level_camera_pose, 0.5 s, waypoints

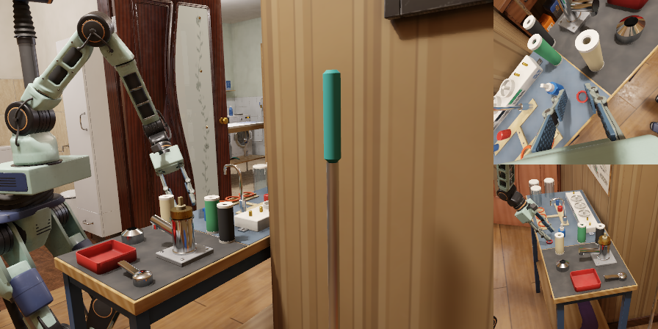R -213 306 1146, 37 78 -50, -93 25 -29, 43. Camera 365, -1 17 99, 100 5 0
R447576537537578450407525471043

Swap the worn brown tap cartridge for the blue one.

R449566524530586458438551560048
